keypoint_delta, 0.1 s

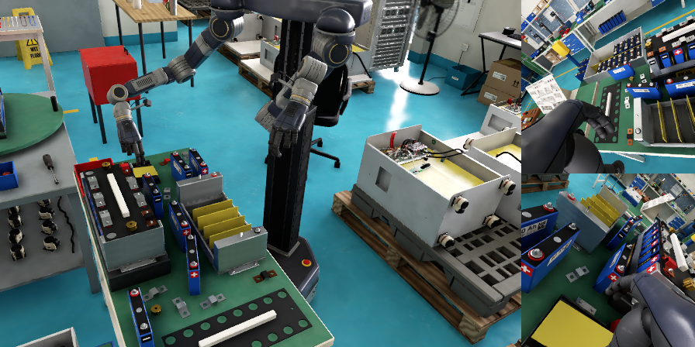R -425 845 1361, 1 100 -1, 50 -1 -87, 86, tips 15 -4 124, 24 97 126, 6 97 125, -10 40 66, -22 39 59. L 94 607 1058, 0 100 0, 53 0 85, 40, tips 15 -19 124, 24 -74 126, 6 -74 125, -10 -40 66, -21 -39 59. Base. Camera 962, 3 55 83, 100 -6 0

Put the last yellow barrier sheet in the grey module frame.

R493536505497500506501501498t500500500i500500500m500500500r500500500l500500500 L500500499502500505497500497t500500500i500500499m500500501r500500500l500500500 B500500500
